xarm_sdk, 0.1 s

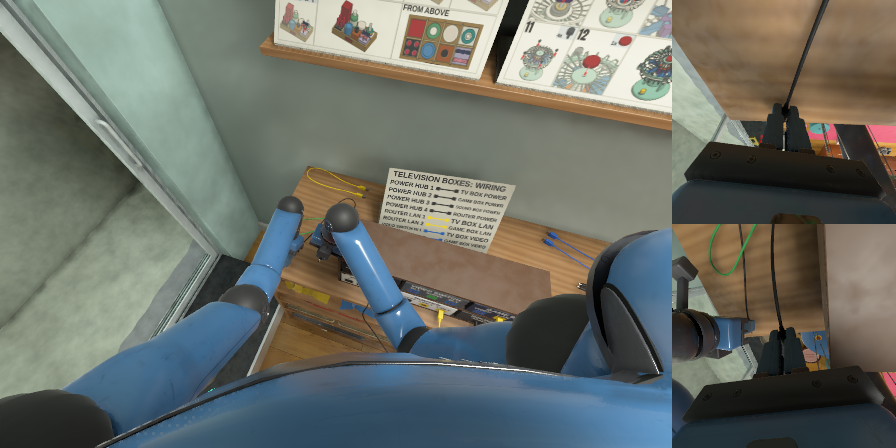R 449 -33 143, 13 21 -97, -50 -83 -25, 9. L 497 93 27, -28 23 -93, -64 -76 0, 10. Base. Camera 99 -12 873, 52 -9 -85, -17 -99 0
right.set_servo_cartesian([448.6, -33.4, 142.5, -165.8, 0.0, -31.2])
right.set_gripper_position(84)
left.set_servo_cartesian([497.2, 92.8, 27.2, 179.9, 21.1, -40.1])
left.set_gripper_position(87)
base.move(0.0, 0.0, 0.0)

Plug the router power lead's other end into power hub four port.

right.set_servo_cartesian([431.3, -22.2, 141.2, -165.6, -0.4, -33.8])
right.set_gripper_position(0)
left.set_servo_cartesian([483.1, 107.7, 38.1, 180.2, 17.7, -41.0])
left.set_gripper_position(0)
base.move(-0.1, -0.1, 0.0)
